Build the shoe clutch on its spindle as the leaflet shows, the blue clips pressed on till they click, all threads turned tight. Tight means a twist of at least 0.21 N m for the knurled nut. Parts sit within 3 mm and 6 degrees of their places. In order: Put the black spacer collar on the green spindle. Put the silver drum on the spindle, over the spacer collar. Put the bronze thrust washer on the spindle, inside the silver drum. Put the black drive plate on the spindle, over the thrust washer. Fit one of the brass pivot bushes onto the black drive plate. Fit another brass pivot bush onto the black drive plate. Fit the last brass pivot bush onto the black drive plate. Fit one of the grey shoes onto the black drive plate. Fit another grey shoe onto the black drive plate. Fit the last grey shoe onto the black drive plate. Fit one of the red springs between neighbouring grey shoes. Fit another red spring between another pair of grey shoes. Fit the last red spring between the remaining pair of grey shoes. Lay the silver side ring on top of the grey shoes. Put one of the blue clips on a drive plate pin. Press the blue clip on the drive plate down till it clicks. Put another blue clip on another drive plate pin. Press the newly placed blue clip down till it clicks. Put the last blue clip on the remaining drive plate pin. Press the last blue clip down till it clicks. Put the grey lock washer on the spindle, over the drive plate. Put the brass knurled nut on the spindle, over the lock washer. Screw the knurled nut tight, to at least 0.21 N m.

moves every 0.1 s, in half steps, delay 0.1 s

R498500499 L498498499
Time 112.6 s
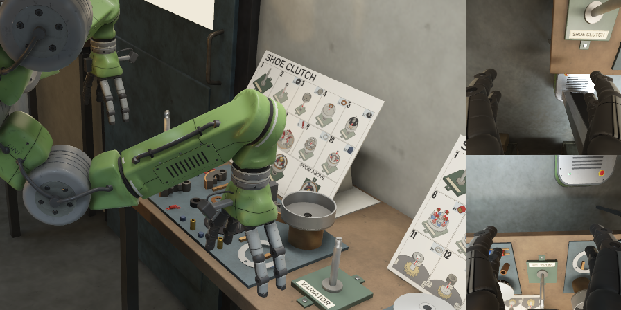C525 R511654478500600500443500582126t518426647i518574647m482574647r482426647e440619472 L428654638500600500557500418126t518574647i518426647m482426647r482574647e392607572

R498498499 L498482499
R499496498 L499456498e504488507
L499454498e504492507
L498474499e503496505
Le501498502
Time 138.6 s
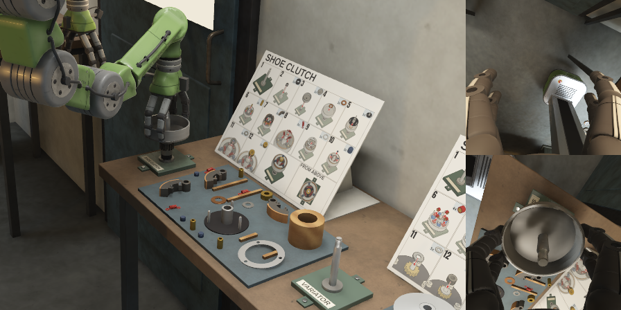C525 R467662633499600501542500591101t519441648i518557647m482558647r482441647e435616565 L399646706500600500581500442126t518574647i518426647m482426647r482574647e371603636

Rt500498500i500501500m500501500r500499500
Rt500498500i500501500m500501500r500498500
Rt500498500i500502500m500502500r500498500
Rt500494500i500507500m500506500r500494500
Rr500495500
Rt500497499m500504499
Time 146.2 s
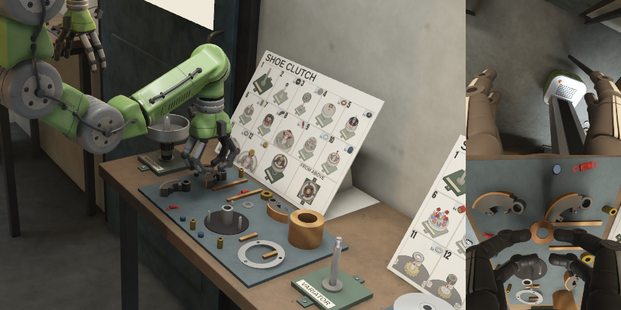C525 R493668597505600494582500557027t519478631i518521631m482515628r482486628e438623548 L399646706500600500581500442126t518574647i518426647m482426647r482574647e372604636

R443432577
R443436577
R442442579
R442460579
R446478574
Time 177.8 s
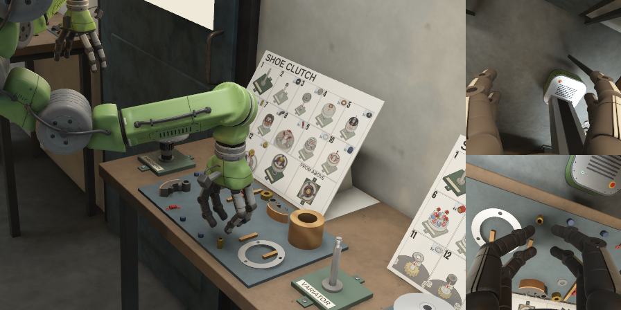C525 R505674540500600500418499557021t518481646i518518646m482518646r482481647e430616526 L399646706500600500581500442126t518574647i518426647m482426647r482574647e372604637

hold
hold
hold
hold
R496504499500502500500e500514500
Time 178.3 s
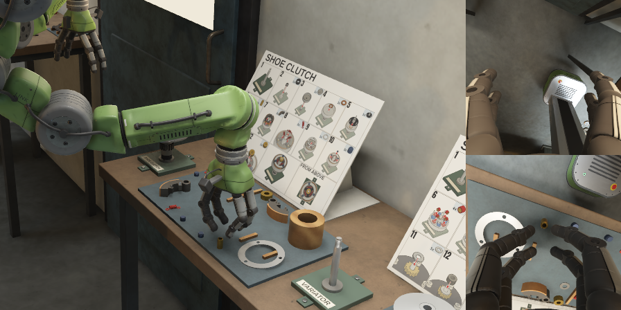C525 R505674540500600500418500557021t518481646i518518646m482518646r482481647e430616526 L399646706500600500581500442126t518574647i518426647m482426647r482574647e372604637

R496510501e498516499
R496516501
R498516499t500502500i500499500m500498500r500503500
R499520498t500504500i500496500m500496500r500505500
R499518498t500504500r500505500
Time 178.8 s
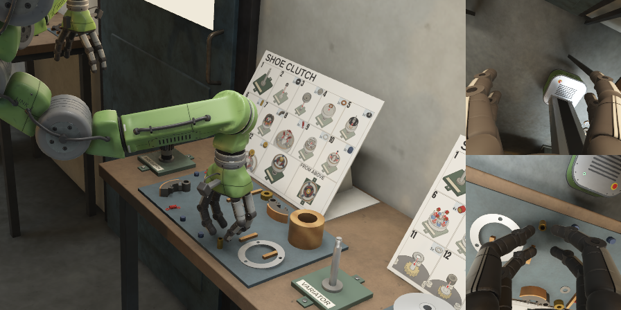C525 R505678540500600500418500558021t518482646i518518646m482518646r482482647e429619526 L399646706500600500581500442126t518574647i518426647m482426647r482574647e372605637

R498512499t500504501i500496501m500496501r500505500
Rt500504501i500496501m500496501r500505500
Rt500505500i500496500m500495500r500505500
Rt500506500i500494500m500494500r500505500
Rt500501500i500499500m500494500r500506500
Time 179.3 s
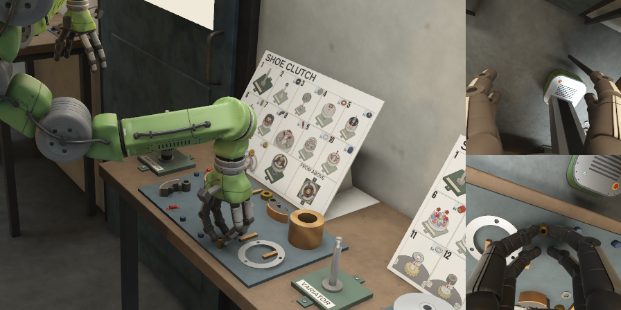C525 R505680540500600500418500558010t518488647i518513647m482511647r482490647e429620526 L399646706500600500581500442126t518574647i518426647m482426647r482574647e372605637

Rt500500499i500499499m500494500r500505500
Rt500506498i500493497m500496498r500504498
Rt500510496i500488495m500492495r500508495
Rt500512495i500484494m500488493r500512493
Ri500484493
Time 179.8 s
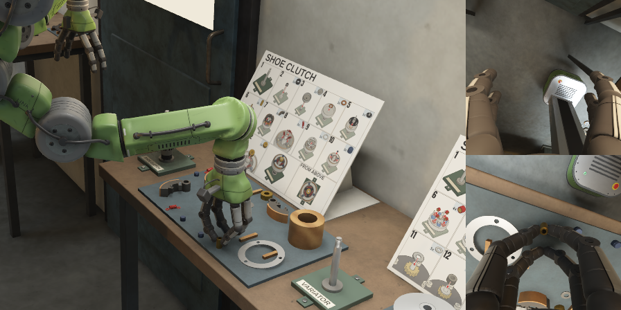C525 R505680540500600500418500558007t518490647i518513647m482506646r482494646e429620526 L399646706500600500581500442126t518574647i518426647m482426647r482574647e372605637

hold
hold
R499490498
R498480499
R492468512500492500500
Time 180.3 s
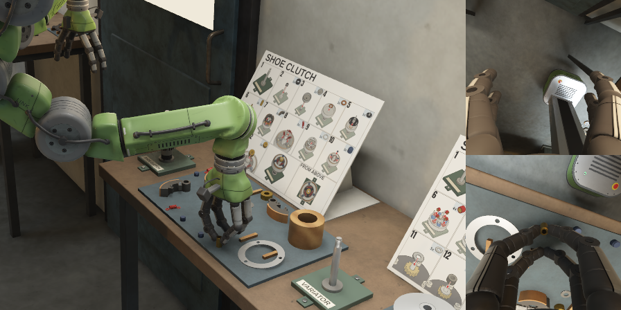C525 R505679540500600500418500558006t518491647i518513647m482506646r482495646e429620526 L399646706500600500581500442126t518574647i518426647m482426647r482574647e372605637

R481462532500480500500
R464460561500460500500
R448462587500444500500
R443462600500434500500
R440462604501432502500
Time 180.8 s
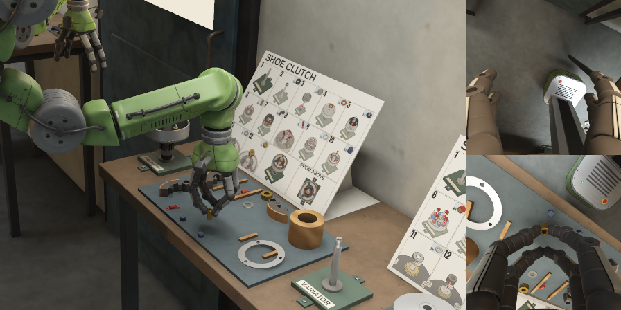C525 R495668557501600499403501523006t518491647i518512647m482506646r482495646e424616528 L399646706500600500581500442126t518574647i518426647m482426647r482574647e372605637

R442460604501432502500
R442462602501434502500
R442462602502434501500
R442462602502432501500
R440460604501432502500e516488540
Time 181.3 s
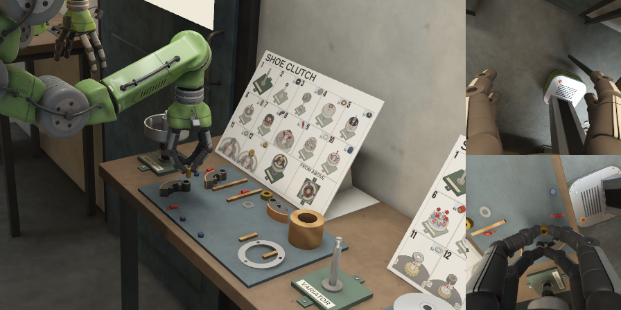C525 R481660582501600499405500469006t518491647i518512647m482506646r482495646e424611531 L399646706500600500581500442126t518574647i518426647m482426647r482574647e372605637

R442460604501432502500e518488549
R442464604502434501500
R441468606502434501500
R439478606502432501500
R440484604501434502500
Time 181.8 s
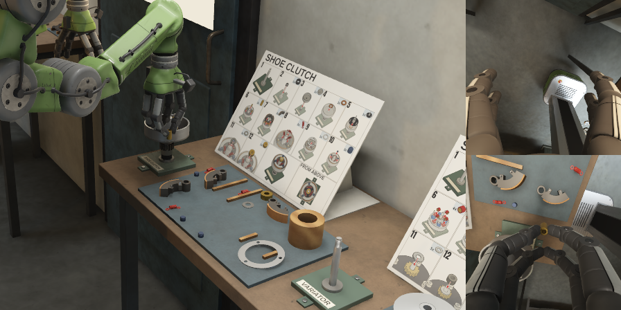C525 R464650613501600499445499416006t518491647i518512647m482506646r482495646e428605547 L399646706500600500581500442126t518574647i518426647m482426647r482574647e372605637

R446492597501440502500
R453496586502446501500e502478561
R464498563504460501500e498484543
R477498539504474501500e498490529
R489500518502486501500
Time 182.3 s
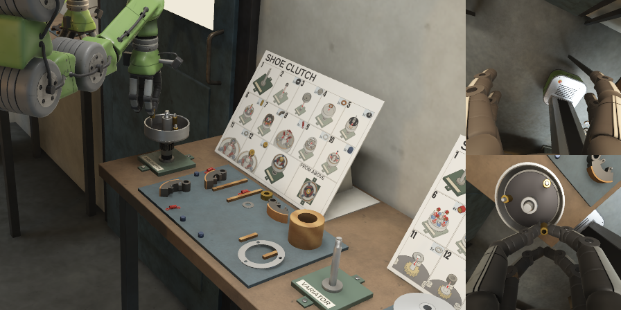C525 R453649632500600499483499402006t518491647i518512647m482506646r482495646e428600560 L399646706500600500581500442126t518574647i518426647m482426647r482574647e372605637

hold
hold
hold
R501502496502502499500
R502506494
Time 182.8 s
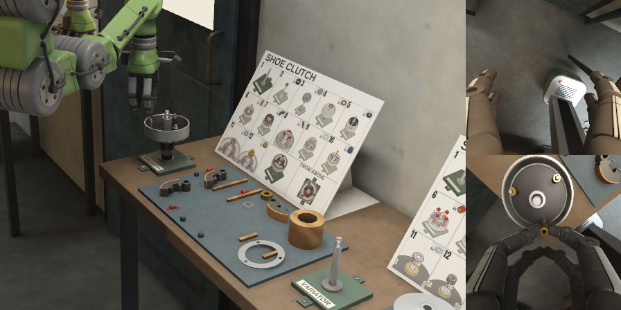C525 R453650633500600500486500401006t518491647i518512647m482506646r482495646e428600561 L399646706500600500581500442126t518574647i518426647m482426647r482574647e372605637

R502512494
R501518496
R499522498
R499522498
R501522498
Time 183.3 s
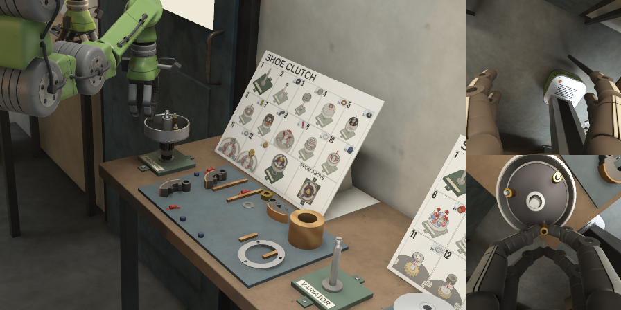C525 R453655633501600500486500401006t518491647i518512647m482506646r482495646e428603561 L399646706500600500581500442126t518574647i518426647m482426647r482574647e372605637

R501520496
R499512496
hold
hold
hold
R501500498t500505498i500492497m500494497r500506497
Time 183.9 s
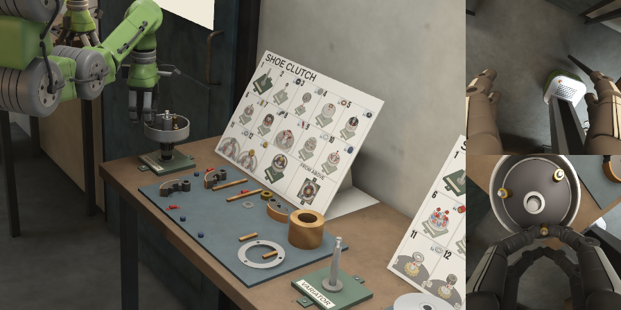C525 R453658633501600500486500401006t518491647i518512647m482506646r482495646e428605560 L399646706500600500581500442126t518574647i518426647m482426647r482574647e372605637

R501502498t501500500i500499500m500499500r500501500
Rt500499500i500501500m500501500r500499500
R499498498t500499500i500501500m500502500r500498500
R499486498t500498500i500502500m500502500r500498500
R502472494500498500500t500501500i500499500m500499500r500501500
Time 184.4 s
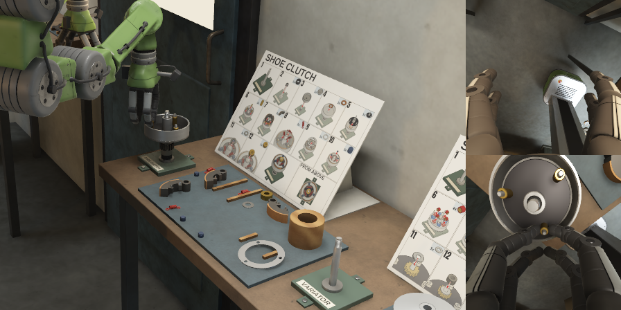C525 R453657633501600500486500401011t518488647i518515647m482508646r482492646e428604560 L399646706500600500581500442126t518574647i518426647m482426647r482574647e372605637

R507466481500492500500t500496500i500504500m500506500r500494500
R517470461500482500500t500490499i500509499m500512500r500488500
R535482429500466500500t500485499i500515499m500517500r500482500
R548494403500452500500t500487499i500513499m500516500r500484500e499512435
R554504390498444499500i500507500e498526433
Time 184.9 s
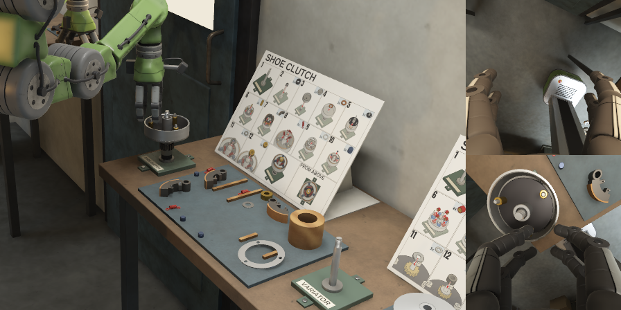C525 R458651623501600501504501400034t518476647i518525647m482521646r482479646e428602554 L399646706500600500581500442126t518574647i518426647m482426647r482574647e372605637

R556514389498440499500t500497500i500502500
R551540400498438501500
R543566412498438501500
R534580431498444499500
R525580449499454498500
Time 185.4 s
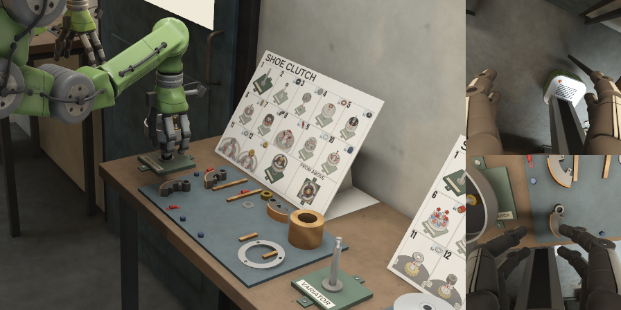C525 R471661598499600500555501417043t518471646i518530646m482529646r482472646e426607538 L399646706500600500581500442126t518574647i518426647m482426647r482574647e372605637

R512568470499472498500
R504548487500488500500
R502524494
R501508498501500498500
hold
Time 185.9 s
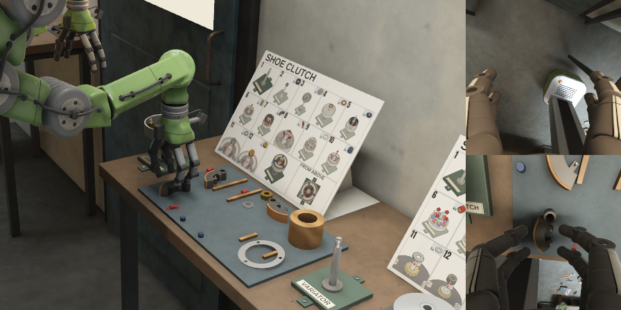C525 R474675593500600500569500428043t518471646i518530646m482529646r482472646e424613534 L399646706500600500581500442126t518574647i518426647m482426647r482574647e372605637

hold
R497502495500502500500
R498508493499504502500
R497514495499504502500
R499518498t500502500i500498500m500498500r500502500
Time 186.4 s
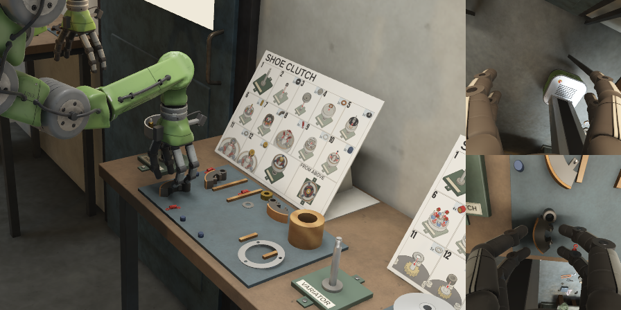C525 R474676592500600500568500426043t518471646i518530646m482529646r482472646e424613534 L399646706500600500581500442126t518574647i518426647m482426647r482574647e372605637

R499520498t500508500i500492500m500492500r500507500
R501518498t500512500i500488500m500489500r500511500
R499510498t500511500i500488500m500489500r500511500
Rt500501499i500497499m500497499r500503499
Rt500507497i500488495m500489496r500510496
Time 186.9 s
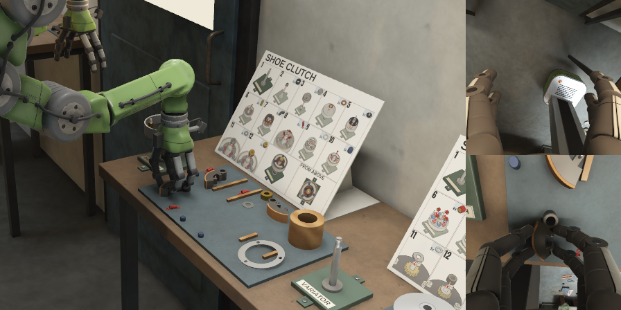C525 R474680592500600499568500426027t519480647i518522647m482521647r482479647e424615534 L399646706500600500581500442126t518574647i518426647m482426647r482574647e372605637

R499502498t500513494i500479491m500480492r500519492
Rt500511496i500484494m500485495r500514495e499520498
Rt500510496m500487495e499520498
hold
hold
